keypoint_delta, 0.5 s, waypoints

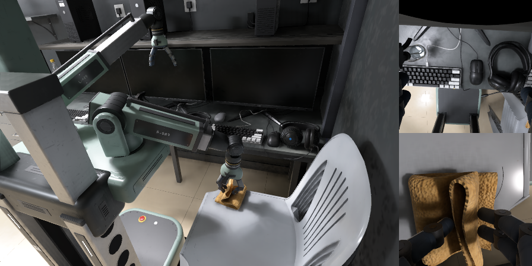R 63 735 681, -10 99 5, -89 -11 44, 27, tips 0 -23 146, 12 22 147, -12 22 147. L -233 321 1261, 0 100 0, 94 0 -34, 126, tips 0 75 145, 12 -74 147, -12 -74 147. Camera 1433, -5 54 84, 100 9 0

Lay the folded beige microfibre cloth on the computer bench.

R488485509486499500494497497t500500500i500500500m500500500 L500500500
